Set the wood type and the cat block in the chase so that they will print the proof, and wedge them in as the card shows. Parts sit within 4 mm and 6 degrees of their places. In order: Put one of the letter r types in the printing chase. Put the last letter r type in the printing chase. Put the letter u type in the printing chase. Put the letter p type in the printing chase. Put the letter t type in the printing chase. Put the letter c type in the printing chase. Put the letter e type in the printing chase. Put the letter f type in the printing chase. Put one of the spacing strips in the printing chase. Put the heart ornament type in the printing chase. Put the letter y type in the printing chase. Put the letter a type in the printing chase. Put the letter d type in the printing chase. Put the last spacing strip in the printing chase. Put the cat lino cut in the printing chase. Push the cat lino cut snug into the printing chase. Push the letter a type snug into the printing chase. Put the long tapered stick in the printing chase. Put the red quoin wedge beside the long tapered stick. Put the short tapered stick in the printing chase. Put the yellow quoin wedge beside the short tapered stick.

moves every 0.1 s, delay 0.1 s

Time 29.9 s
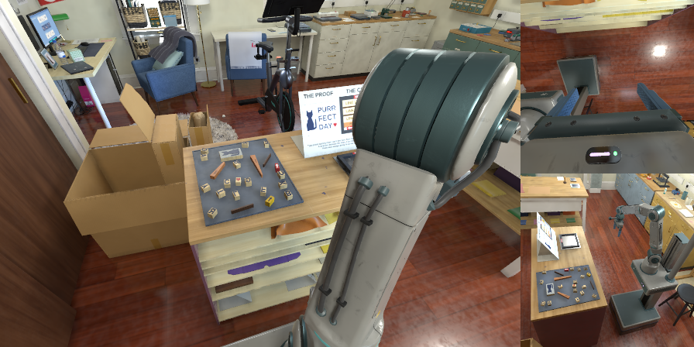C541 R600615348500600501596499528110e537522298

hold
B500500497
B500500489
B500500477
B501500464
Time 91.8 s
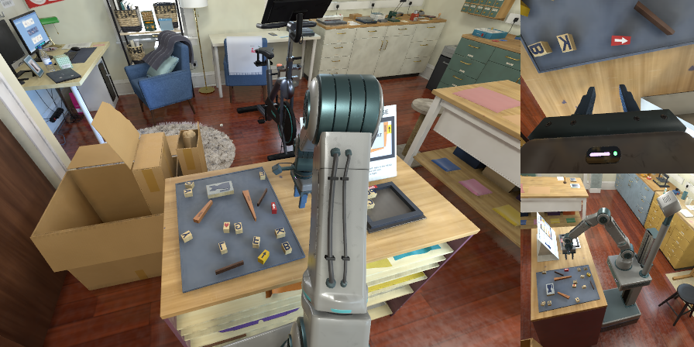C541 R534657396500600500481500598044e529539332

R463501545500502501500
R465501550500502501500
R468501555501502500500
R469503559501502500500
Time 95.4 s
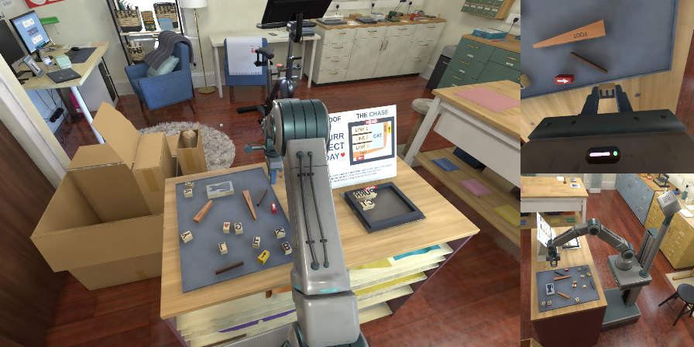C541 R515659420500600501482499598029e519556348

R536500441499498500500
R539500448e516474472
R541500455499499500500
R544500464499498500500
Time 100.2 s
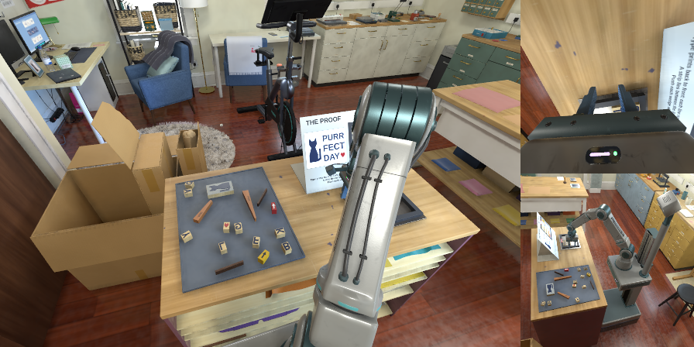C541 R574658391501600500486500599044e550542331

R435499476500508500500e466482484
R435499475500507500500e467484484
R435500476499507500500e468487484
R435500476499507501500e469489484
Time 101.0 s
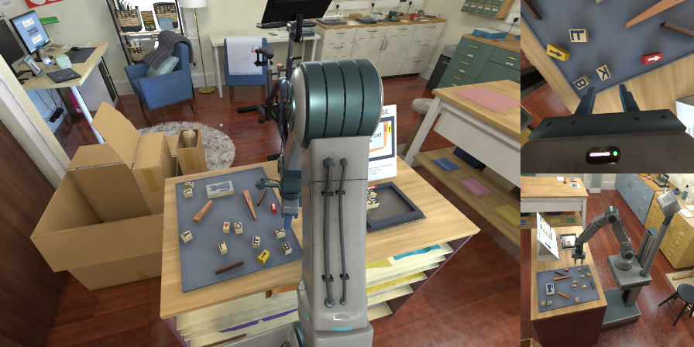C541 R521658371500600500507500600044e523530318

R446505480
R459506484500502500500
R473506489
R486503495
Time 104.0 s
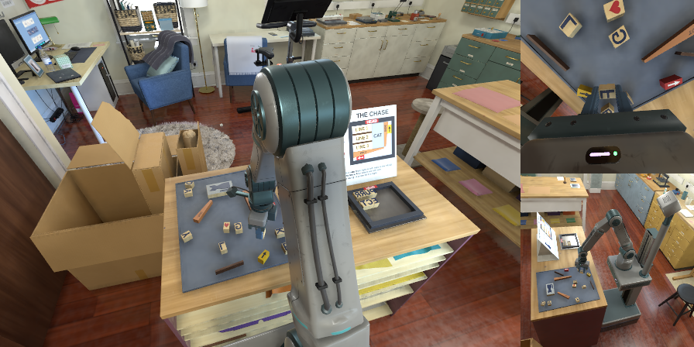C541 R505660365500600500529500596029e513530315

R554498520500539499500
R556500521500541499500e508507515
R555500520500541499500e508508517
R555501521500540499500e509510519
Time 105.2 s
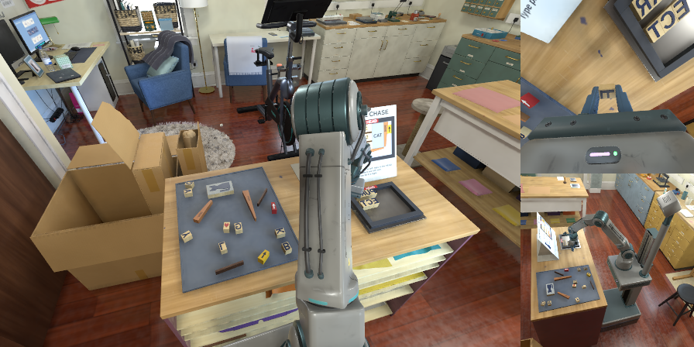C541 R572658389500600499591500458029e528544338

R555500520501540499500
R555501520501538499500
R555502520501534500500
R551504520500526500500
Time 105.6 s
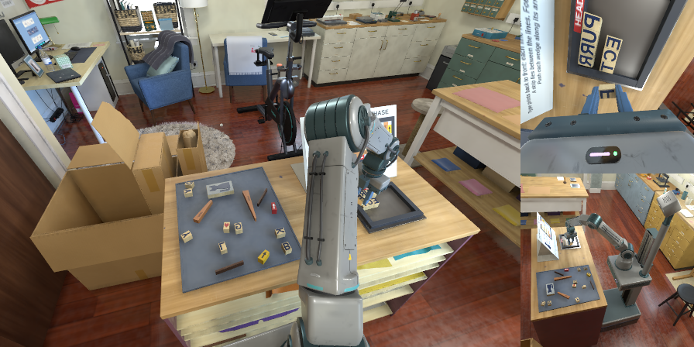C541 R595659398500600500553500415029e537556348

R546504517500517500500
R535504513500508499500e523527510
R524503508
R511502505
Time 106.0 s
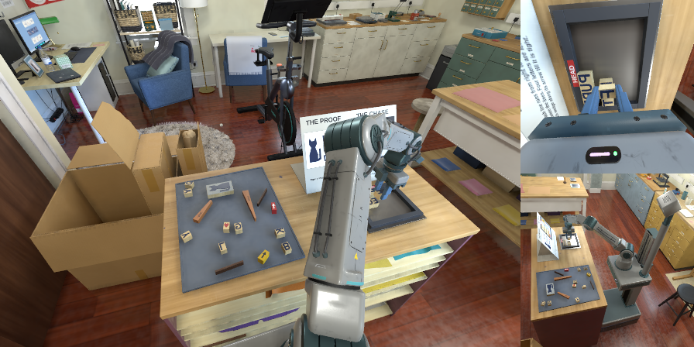C541 R614660404500600499529499404029e549570354

R503501501501500500500
R500500500
hold
hold
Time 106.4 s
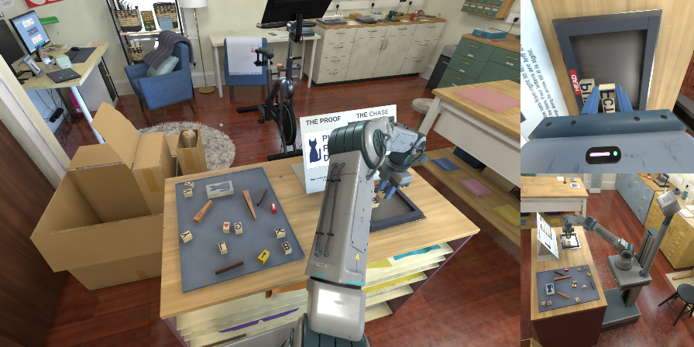C541 R617661405500600500528500404029e552572354

hold
R501507500
R502514500500501500500
R502518500
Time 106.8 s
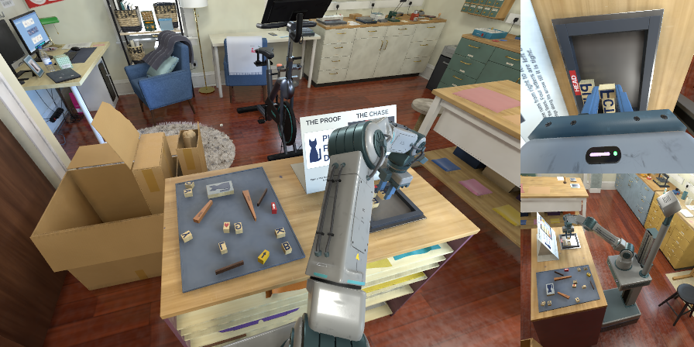C541 R617662406500600500528500404029e552572355

R501517500
R499514500
R498512499
R497508499
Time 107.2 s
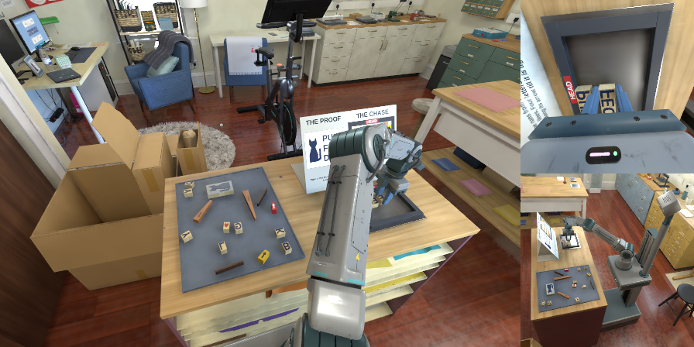C541 R617668406500600500527500404029e553576356

R497505500
R498503500
R499503500500500500510
R499502500500500500504
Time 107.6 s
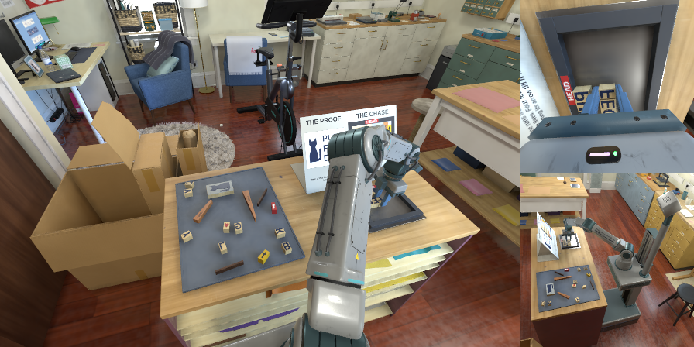C541 R616671406500600500527500404029e553576356

hold
R500495500
R500489500
R500482500
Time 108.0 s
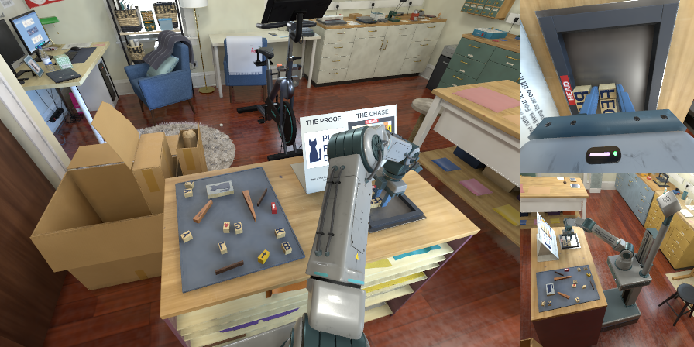C541 R616670406500600500527500404033e553576356

R499479499
R492478496
R483480491
R468482485499499500500
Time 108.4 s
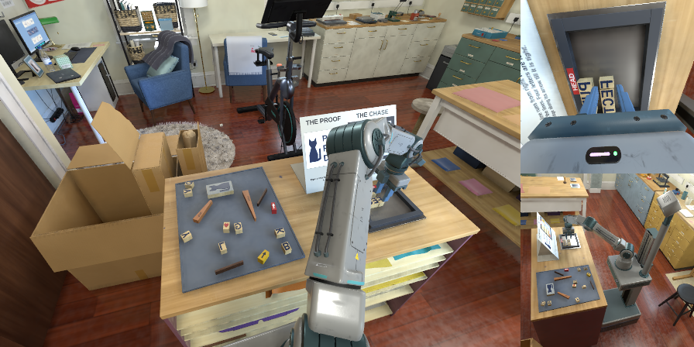C541 R614662405500600500527500404033e551571354

R456486479499499500496e462467488
R445492475500498500500e456465484
R441497472500498500494
R439499471
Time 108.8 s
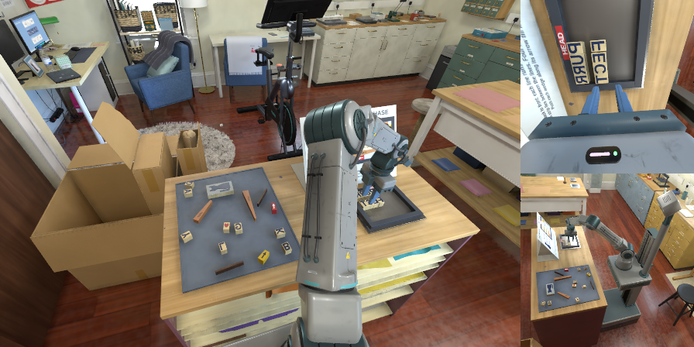C541 R595658396500600501530500404024e537558349

R439499471499499500496
R439499471
R439499470500498500500
R439500470
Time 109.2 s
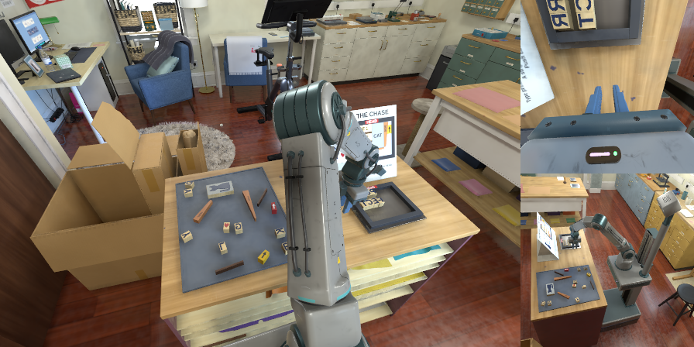C541 R573657385500600500531500405020e521546339

R439500471499498500500e468481469
R439500471e469484468
R439499471499498500500e472484466
R439499470e476485465
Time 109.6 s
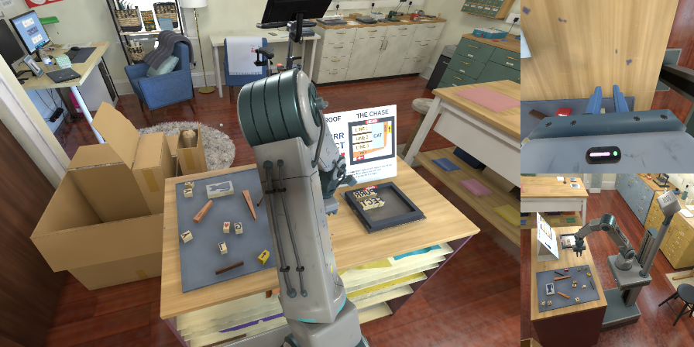C541 R545657372501600500533500406020e508537325

R439499471500499501500e478487465
R439500471500499501500
R440500471500498500500
R439501471
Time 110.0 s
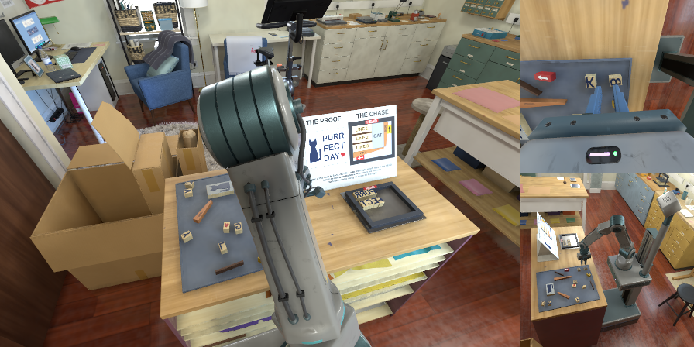C541 R519657360500600500535500406020e499531310

R439503471500498500500
R443504473
R449505475
R462506481499499501500
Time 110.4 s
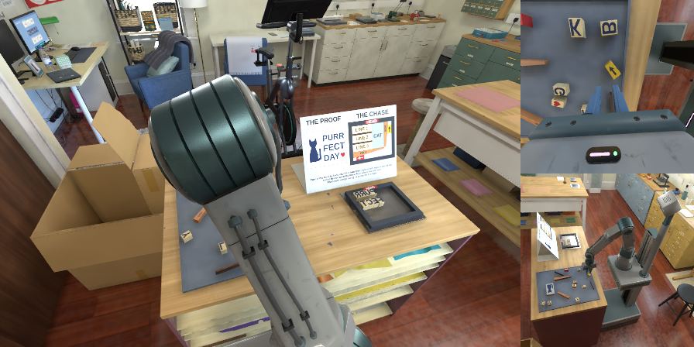C541 R495659349501600501537500407020e491529298

R475506488
R488503495
R496501498
hold
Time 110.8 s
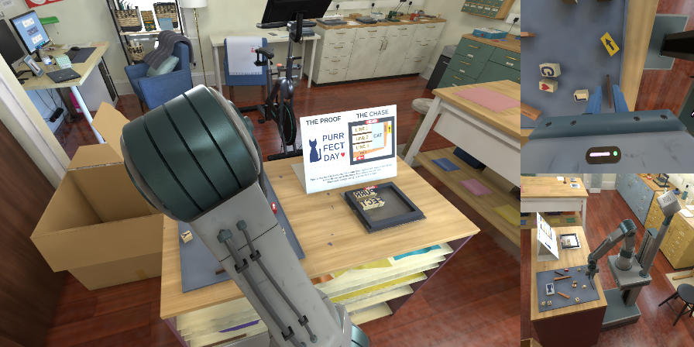C541 R486660344500600500538500407020e487530294

R500500500
hold
hold
R504507501
R508514502
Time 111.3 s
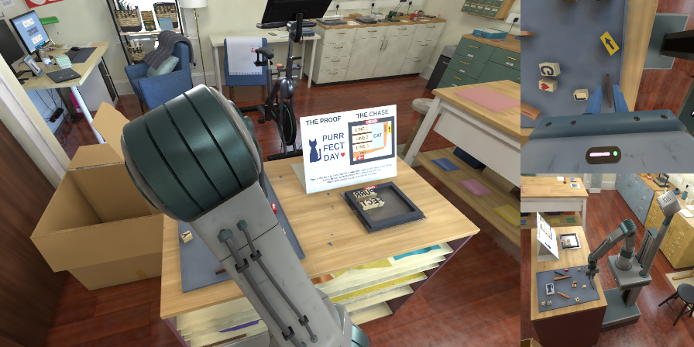C541 R486661344500600500538500408020e487530294

R509518502
R506517502
R503517501
R501517500
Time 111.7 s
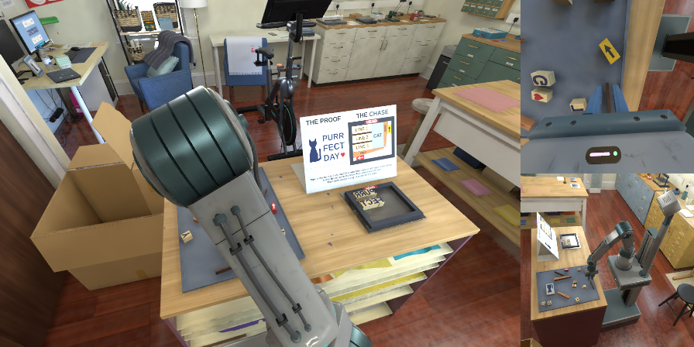C541 R489668345500600500538500407020e485533300

R500513500
R500508500
R500504500
R500502500500500500480
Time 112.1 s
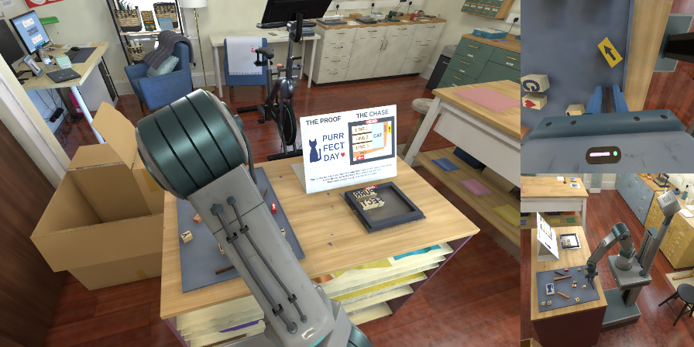C541 R489673345500600500538500408020e484536305

hold
hold
hold
R500499500
R500495500
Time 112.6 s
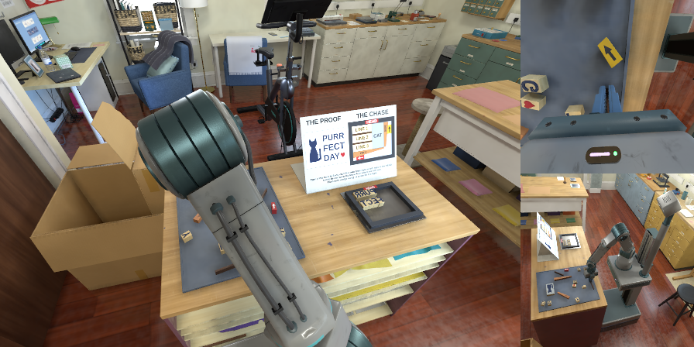C541 R489673345500600500538500408005e483536306

R501489500
R501482500
R502477501
R508478505
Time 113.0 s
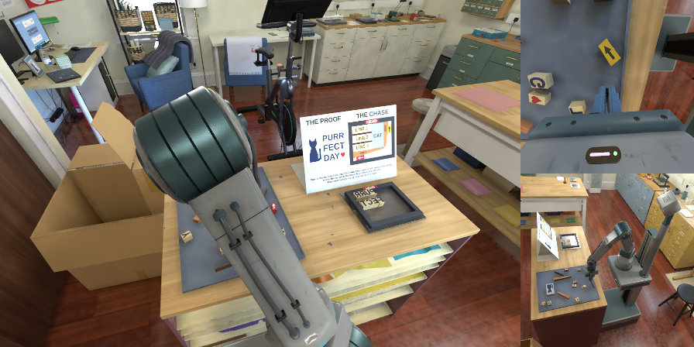C541 R489668345500600500538500408005e485534302

R517483509
R532488517500501500500
R545490524e515499515
R555494529500502500500
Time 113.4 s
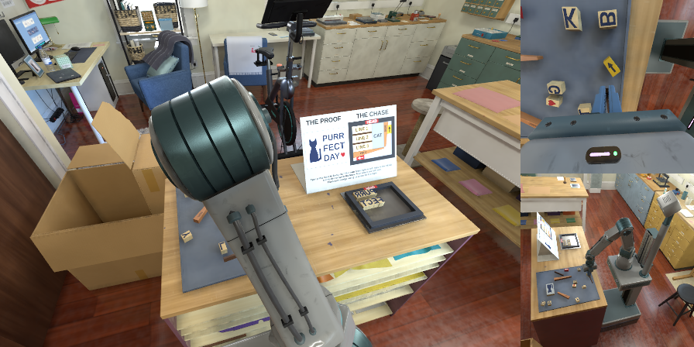C541 R498661350500600500537500407005e491530300

R559498531
R561500533
R562501532500501499500
R562501532500502500500
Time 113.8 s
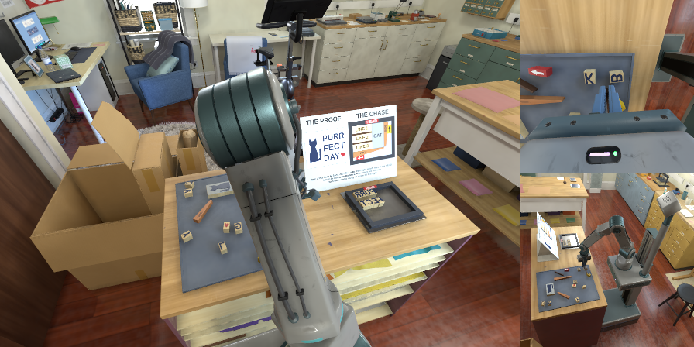C541 R519660361500600500536500407005e498532311

R562500532500502500500
R562500532501502500500
R561500532
R561500532500502500500e525521535
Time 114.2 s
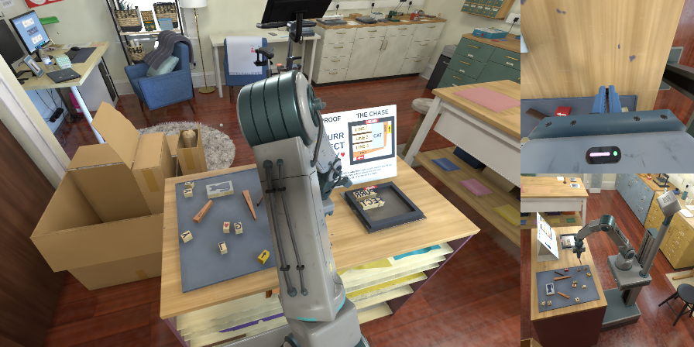C541 R548660376500600500533500406005e508538326

R562500533
R561501533
R561501532501501499500
R561501531501502499500
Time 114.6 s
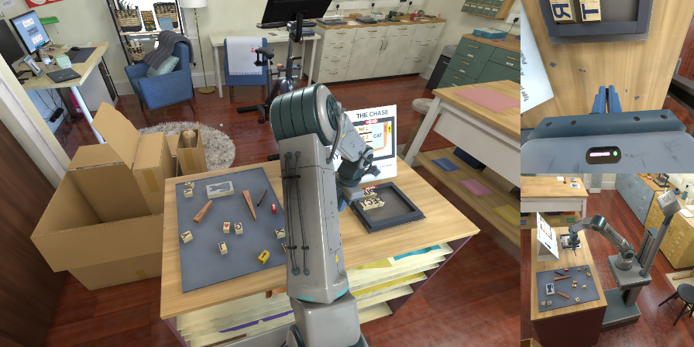C541 R574660389500600499532499405005e520548340

R561501532501502500500
R562501532501502500500
R561502532e544539520
R557503530501501500500e543542517
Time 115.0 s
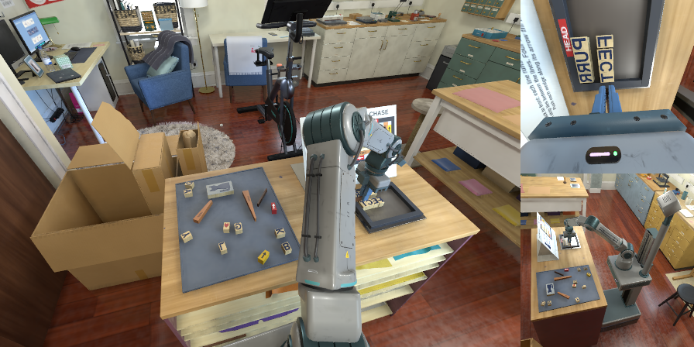C541 R599660402500600499529499404005e536560351

R550504527501501500500
R538504521
R526504514501501500500
R512502507
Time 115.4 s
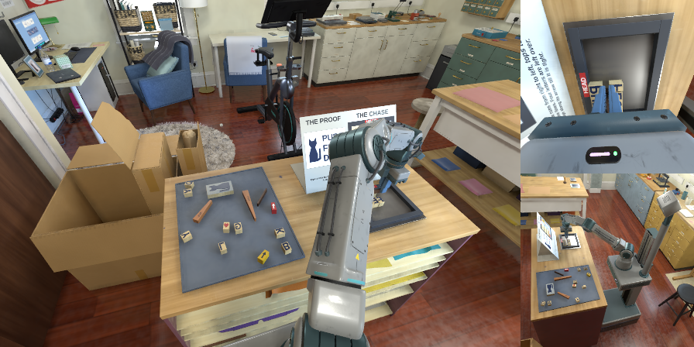C541 R618661411500600500528500404005e553576356

hold
hold
hold
hold
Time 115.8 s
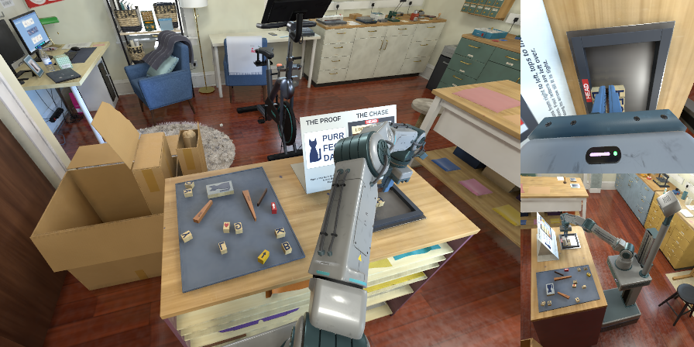C541 R620662413500600500528500404005e557579356

R500506501
R500512500
R500515500
R500513500
R500512500
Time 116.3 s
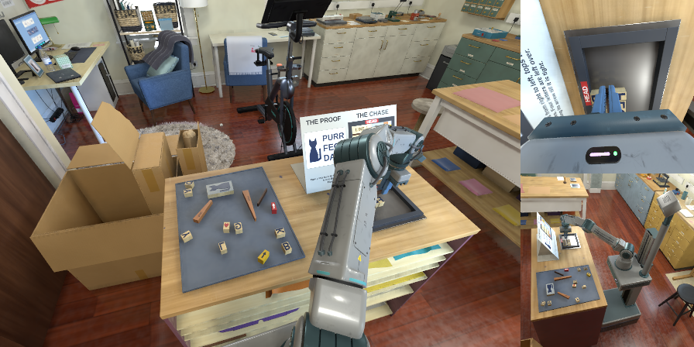C541 R620666413500600500528500404005e557581357

R500512500
R499510501
R498508501
R498506502
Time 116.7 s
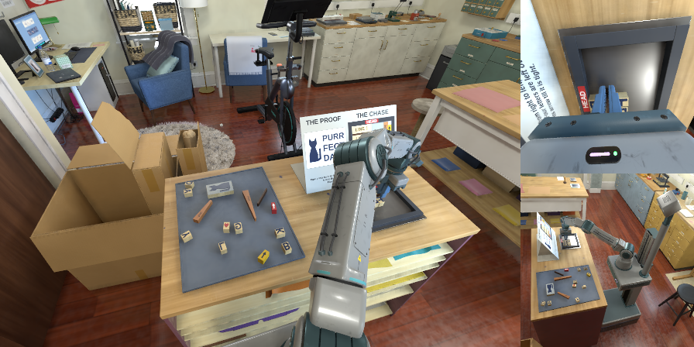C541 R620670413500600500528500404005e558584357

R498504502
R499502501
R499502501500500500510
R499502500500501500509
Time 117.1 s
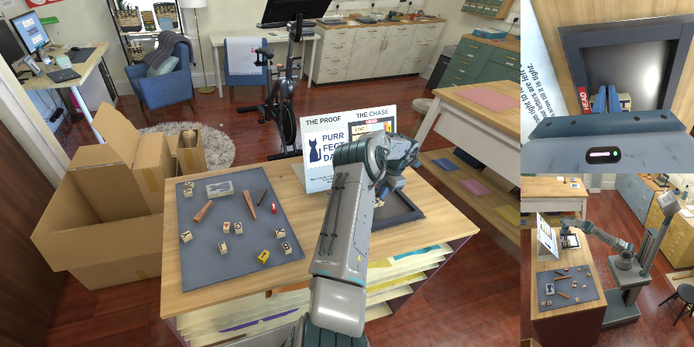C541 R620672414500600500528500404005e558585358

R500501500
R500500500500500500500
R500499500
R500495500
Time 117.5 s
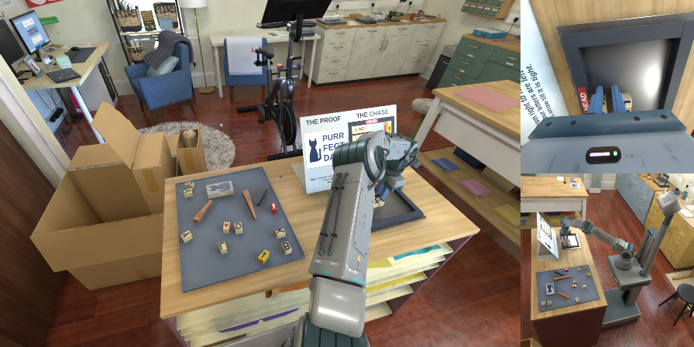C541 R619672414500600500527500404015e558585358

R500489500
R500483500
R499479500
R492476498
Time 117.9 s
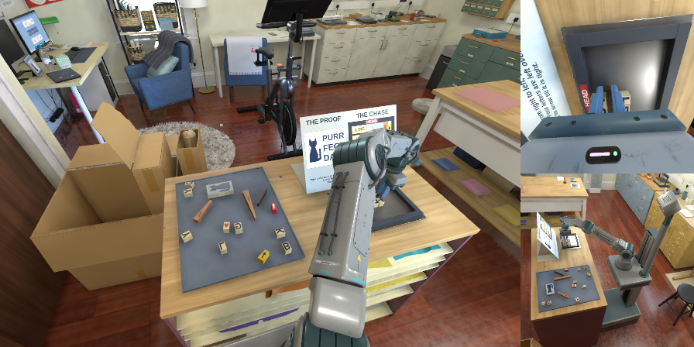C541 R619669414500600500527500404014e557583357

R482477495500501500500
R467480492500502500500
R455484489499503500510e457469495
R445490486499503500500e451468493
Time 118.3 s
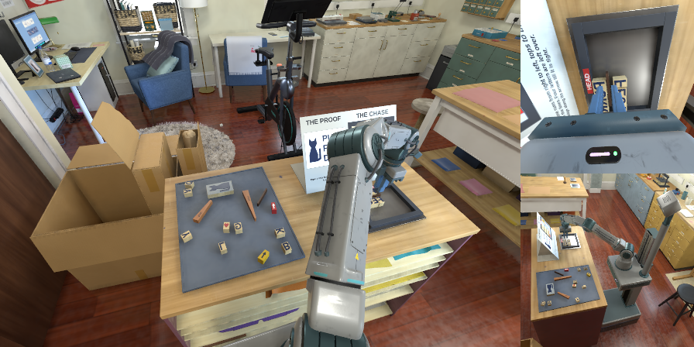C541 R612660412500600501526501403014e550573356

R440496484500504500512
R438499483500504500500
R438500484499504500511
R437500485499504500500
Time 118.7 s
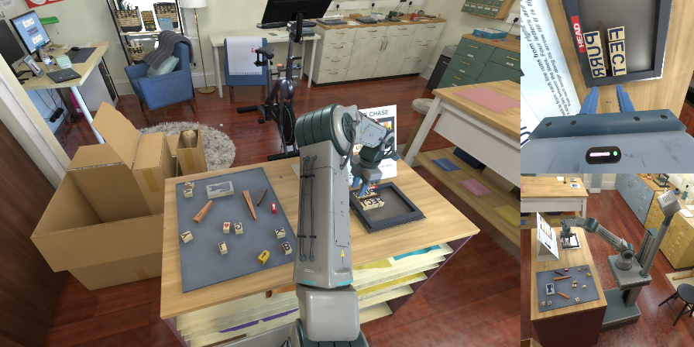C541 R592658406500600501521501402034e531561351

R438500484499504500500
R438499483500503500500
R438499484500503500500e460485478
R438500484500504500500
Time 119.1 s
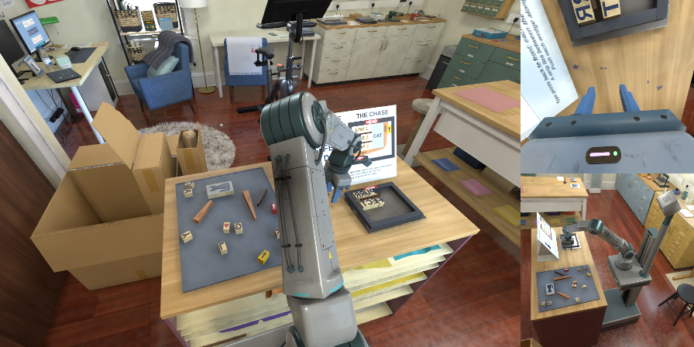C541 R563658399500600500515500401045e514552343

R438500484499504500500
R438499484499504500500
R438500484500504500500
R437500484500504500500
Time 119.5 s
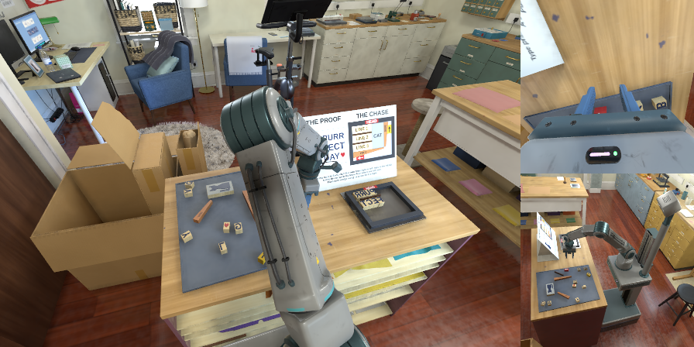C541 R537657393500600500510500401045e499547334

R438500484500503500500
R438499484500503500500e469498474
R438500484500504500500
R438501484499504500500
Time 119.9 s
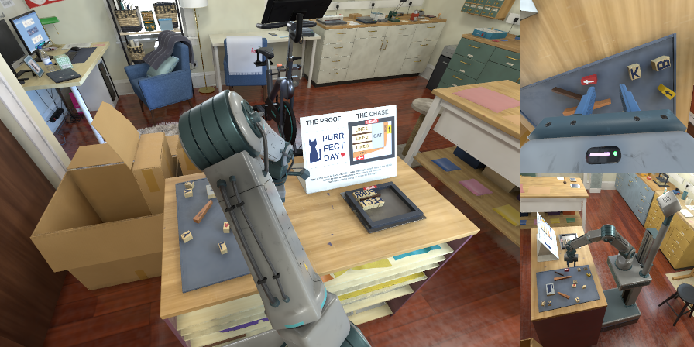C541 R511657386500600500505500400045e486544322

R439503484499503500500
R443504485500502501500
R448505487
R460506490
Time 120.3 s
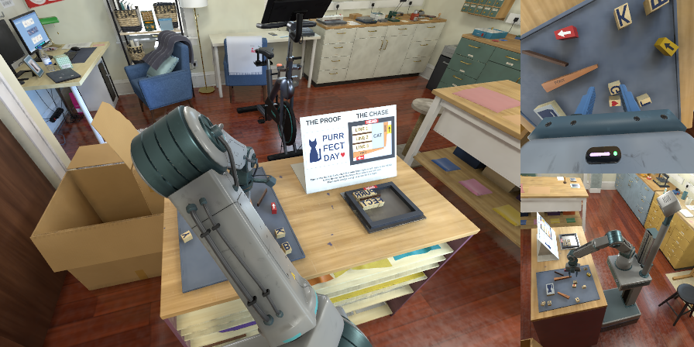C541 R486658380500600500500500400045e475545313

R473506493500500500500
R487504496
hold
hold
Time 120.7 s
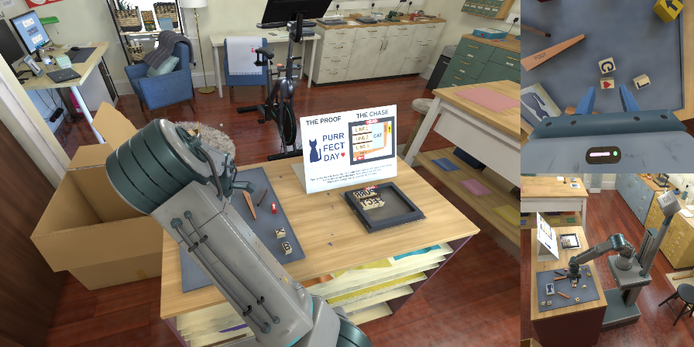C541 R474661377500600500500500400045e471547309

hold
hold
R501511500
R501522501
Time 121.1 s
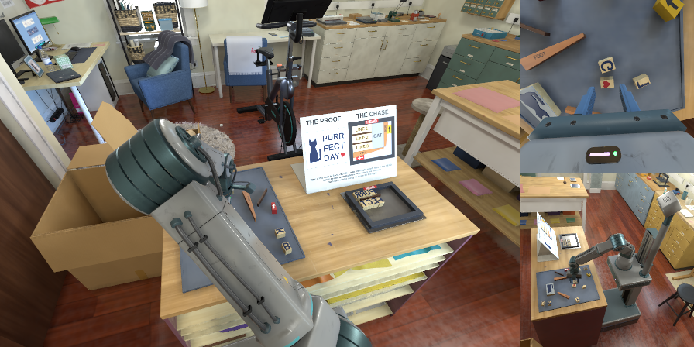C541 R474661377500600500500500400045e471547309

R500525501e491515511
R500520500
R500513499
R501509500
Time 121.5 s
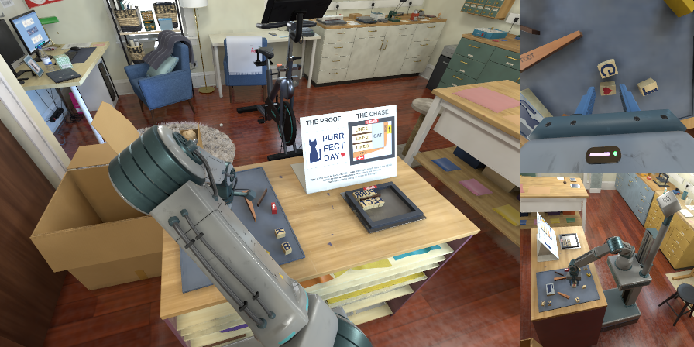C541 R474669377500600500500500400045e468552312

hold
R500502500500500500460
R500501500500500500460
R500501500500500500471
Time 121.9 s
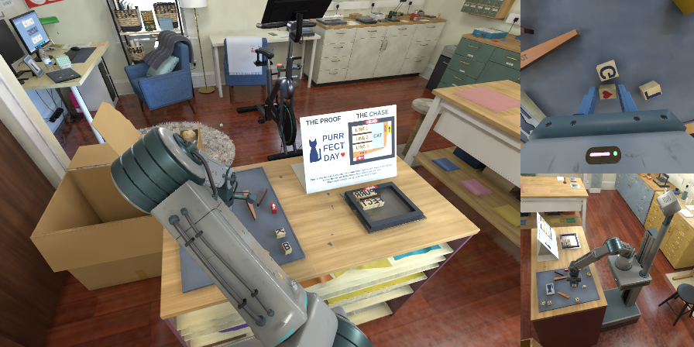C541 R474672377500600500500500400040e467553314

hold
R500500500
R500496500
R500490500
R500481500
R502476500
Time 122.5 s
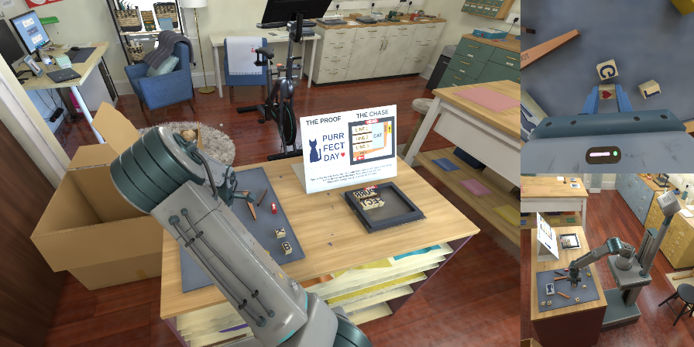C541 R474670377500600500500500400029e468552313

R509478501
R520483502500499500500
R535487504499498500500
R549490506500496500500
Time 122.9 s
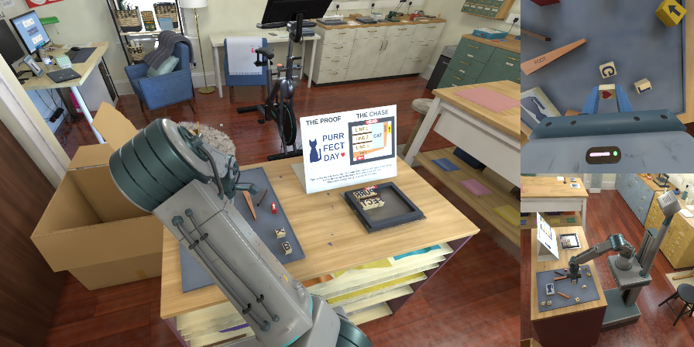C541 R478661378500600500501500400029e472547310

R560494507500496500500
R566498507500496500500
R568500507499495500500e528496522
R568500508500495500500
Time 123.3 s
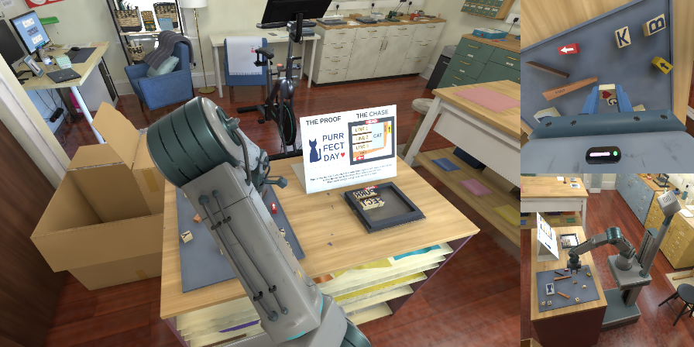C541 R501659380500600500506500400029e483542317

R568500507500496499500
R568500507500496499500
R567500507500495500500
R567500508500495500500
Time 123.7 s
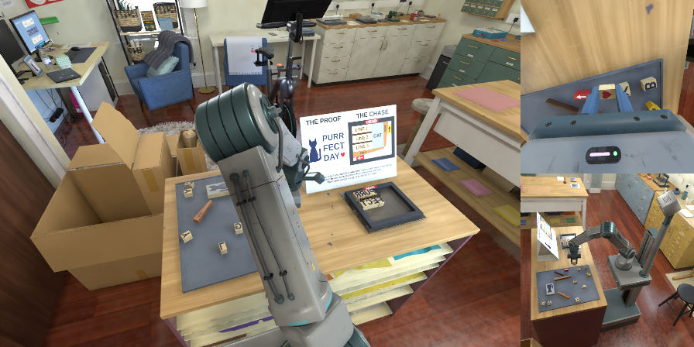C541 R529659383500600500513500401029e496542326

R567500507500495500500
R568500507500496500500e535510522
R567500507500496500500e536512522
R567500507500496500500e538513521
